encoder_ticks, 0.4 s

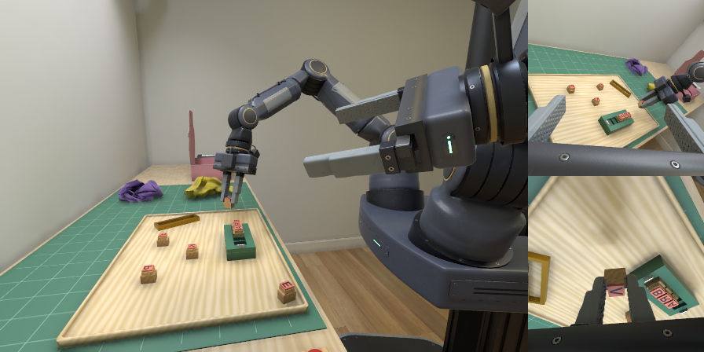R joints -1 47 24 87 -30 46 -32, 544 -16 83, 13 32 -94, -93 37 -1, 23. L joints 69 -9 5 126 69 80 72, 346 338 268, 82 -53 -23, -40 -81 44, 110. Torso joints 424. Camera 405 641 285, 7 -98 -21, -100 -7 0
2040,2582,2326,3033,1708,2569,1678,23,2831,1950,2106,3486,2837,2961,2868,110,424

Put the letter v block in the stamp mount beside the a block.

1797,2543,2109,3093,1679,2466,2204,14,2831,1950,2106,3486,2837,2960,2869,110,424
